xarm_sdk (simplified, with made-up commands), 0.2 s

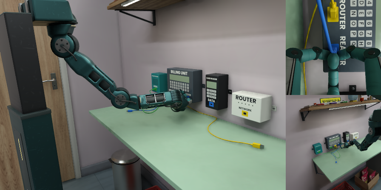R 686 -197 96, 97 23 1, 11 -50 86, 12, tips 0 -14 137, 14 8 136, 11 -7 119. Base. Camera -344 -996 420, 64 74 -22, 75 -66 -6
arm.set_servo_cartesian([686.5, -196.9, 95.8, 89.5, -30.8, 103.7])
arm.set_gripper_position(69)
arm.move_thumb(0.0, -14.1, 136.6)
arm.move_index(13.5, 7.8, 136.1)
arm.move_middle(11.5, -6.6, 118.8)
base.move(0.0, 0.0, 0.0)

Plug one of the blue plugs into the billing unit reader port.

arm.set_servo_cartesian([699.6, -198.6, 95.7, 89.5, -30.7, 103.2])
arm.set_gripper_position(0)
arm.move_thumb(0.0, 5.9, 119.2)
arm.move_index(-11.4, -9.2, 111.1)
arm.move_middle(10.4, -6.1, 122.0)
base.move(0.1, 0.0, 0.0)
